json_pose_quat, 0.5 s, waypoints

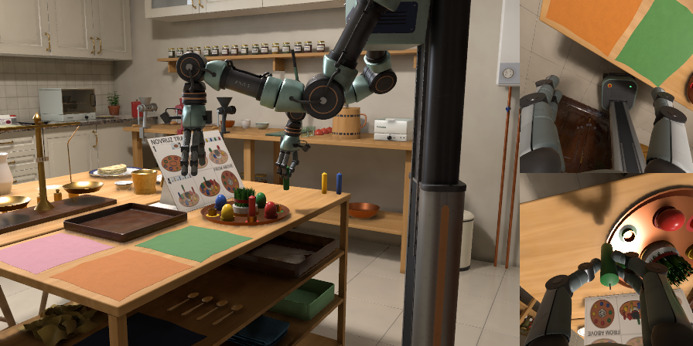R 308 -441 895, 12 -9 -99, 56 83 0, 13, tips 0 -15 145, 12 15 146, -12 15 147. L 511 175 1028, 0 0 -100, 0 -100 0, 126, tips 0 75 145, 12 -74 147, -12 -74 147. Base. Camera 246 1375 1226, 9 -98 -18, -100 -9 0
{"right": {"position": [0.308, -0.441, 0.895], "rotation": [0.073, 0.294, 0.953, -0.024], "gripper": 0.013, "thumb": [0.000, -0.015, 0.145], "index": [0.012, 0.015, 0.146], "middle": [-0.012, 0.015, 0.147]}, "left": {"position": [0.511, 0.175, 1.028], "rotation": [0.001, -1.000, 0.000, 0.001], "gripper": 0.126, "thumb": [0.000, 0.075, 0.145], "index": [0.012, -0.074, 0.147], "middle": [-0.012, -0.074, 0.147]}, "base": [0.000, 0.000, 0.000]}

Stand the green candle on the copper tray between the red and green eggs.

{"right": {"position": [0.339, -0.395, 0.862], "rotation": [0.073, 0.239, 0.968, -0.019], "gripper": 0.000, "thumb": [0.000, -0.004, 0.141], "index": [0.012, 0.008, 0.144], "middle": [-0.012, 0.007, 0.143]}, "left": {"position": [0.511, 0.176, 1.028], "rotation": [0.000, -1.000, 0.000, 0.001]}}
